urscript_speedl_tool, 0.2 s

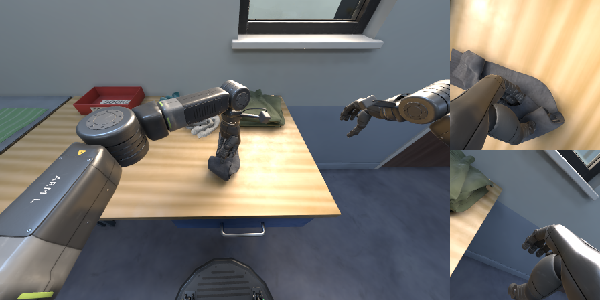R 438 343 420, 2 98 17, 13 -18 98, 63, tips 15 8 124, 21 86 125, 4 86 125, -12 86 122, -28 88 110. L 0 427 326, -39 66 -64, -34 -75 -57, 18, tips 15 -30 124, 21 -62 125, 4 -63 125, -13 -62 122, -28 -64 109. Base. Head -2 39. Camera 1265, 0 75 66, 100 0 0

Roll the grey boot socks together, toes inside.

speedl(in_tool([0.000, 0.000, 0.000, 0.00, 0.00, 0.00]), a=5) # right
rq_move(87) # right
set_thumb([0.000, 0.000, 0.000]) # right
set_index([0.000, 0.000, 0.000]) # right
set_middle([0.000, 0.000, 0.000]) # right
set_ring([0.000, 0.000, 0.000]) # right
set_little([0.000, 0.000, 0.000]) # right
speedl(in_tool([0.001, -0.011, -0.025, 0.11, 0.00, 0.00]), a=5) # left
rq_move(189) # left
set_thumb([-0.002, 0.007, 0.001]) # left
set_index([0.001, -0.015, -0.003]) # left
set_middle([0.000, -0.012, -0.001]) # left
set_ring([0.000, -0.015, 0.000]) # left
set_little([0.002, -0.012, 0.000]) # left
set_base([0.000, 0.000, 0.00])
set_head([0.00, 0.00])
